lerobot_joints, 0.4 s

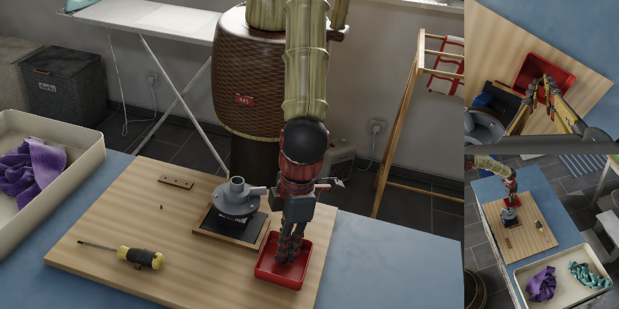R joints -26 49 31 59 0 41 80, 663 311 61, 0 0 -100, 80 60 0, 11. Torso joints 414. Camera 1292 459 759, -74 -33 -59, -44 90 4
{"j1.pos": -26.1, "j2.pos": 48.9, "j3.pos": 31.4, "j4.pos": 58.8, "j5.pos": -0.1, "j6.pos": 40.8, "j7.pos": 79.6, "grip.pos": 8, "t1.pos": 414.0}

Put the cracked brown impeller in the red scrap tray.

{"j1.pos": -26.1, "j2.pos": 49.3, "j3.pos": 31.5, "j4.pos": 58.6, "j5.pos": 0.0, "j6.pos": 40.0, "j7.pos": 79.6, "grip.pos": 17, "t1.pos": 414.0}
